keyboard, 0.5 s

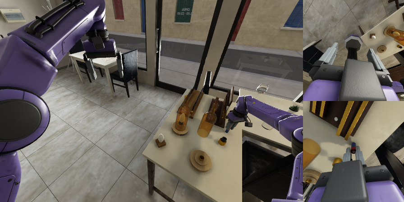R 515 604 480, 0 100 0, 99 0 16, 16. L -174 201 421, 0 100 0, 99 0 16, 94. Base. Camera 656, 0 62 78, 100 0 0

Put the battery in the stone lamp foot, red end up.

R> a18 r89 s13 q9 x16
